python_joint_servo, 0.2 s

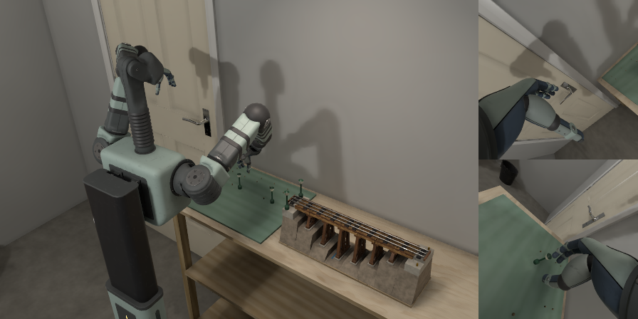R joints 120 7 22 88 -13 -19 -63, 538 -21 1000, 0 1 -100, 32 95 1, 34, tips 12 16 104, 20 63 105, 5 62 105, -9 34 55. L joints 161 -14 -54 100 -58 -28 6, 482 327 1309, 0 0 -100, -100 0 0, 81, tips 13 10 103, 18 -89 104, 3 -89 105, -11 -90 102. Torso joints 824. Base. Camera -814 -1076 2092, 67 53 -52, 60 -80 -6
right.servo_j([2.094, 0.115, 0.378, 1.538, -0.233, -0.330, -1.097])
right.gripper.move(0.034)
right.move_thumb(0.012, 0.016, 0.104)
right.move_index(0.020, 0.063, 0.105)
right.move_middle(0.005, 0.062, 0.105)
right.move_ring(-0.009, 0.034, 0.055)
left.servo_j([2.817, -0.238, -0.938, 1.745, -1.007, -0.492, 0.109])
left.gripper.move(0.081)
left.move_thumb(0.013, 0.010, 0.103)
left.move_index(0.018, -0.089, 0.104)
left.move_middle(0.003, -0.089, 0.105)
left.move_ring(-0.011, -0.090, 0.102)
torso.move(0.824)
base.move(0.000, 0.000, 0.000)

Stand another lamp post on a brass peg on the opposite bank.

right.servo_j([1.987, 0.019, 0.421, 1.372, -0.211, -0.346, -1.048])
right.gripper.move(0.035)
right.move_index(0.019, 0.062, 0.105)
